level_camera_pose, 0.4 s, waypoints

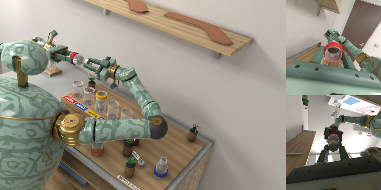R -167 595 1182, -92 0 40, -36 39 -85, 30. L -240 596 1213, 92 0 -40, -39 -9 -91, 54. Base. Camera 929, 8 52 85, 99 -15 0
R458649545408500540464539415030 L440649553592500460461491409054 B500500500

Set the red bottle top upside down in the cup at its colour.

R458649546408500539465455418025 L440649553592500461461491409052
